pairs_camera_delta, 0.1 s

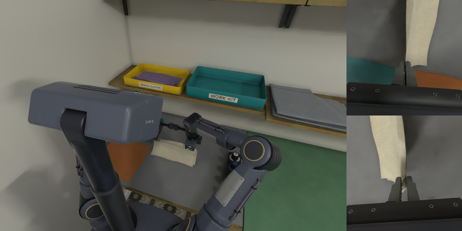R 101 170 955, 6 63 78, 32 -75 58, 10. L -84 129 1005, 7 63 78, -32 75 -58, 2. Base. Camera 819, 1 -78 -62

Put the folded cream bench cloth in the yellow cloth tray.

R: position x=-2 y=-13 z=-18 rotation rx=+4.4 ry=+1.1 rz=-1.3 grip=-5 | L: position x=-2 y=-12 z=-19 rotation rx=+4.5 ry=+1.1 rz=-1.2 grip=-2 | base forward=+0 left=+0 turn_left=+0.0
